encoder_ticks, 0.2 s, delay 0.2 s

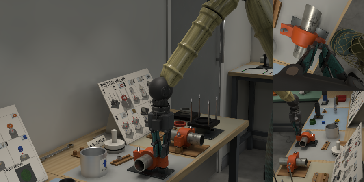R joints 156 14 20 127 147 39 139, 568 -140 97, 0 1 -100, -99 15 0, 16. Torso joints 505. Camera 168 1319 683, 31 -92 -23, -95 -31 -2
3823,2213,2272,3493,3717,2488,3627,16,505

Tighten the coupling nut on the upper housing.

3821,2216,2275,3490,3712,2492,3705,27,505
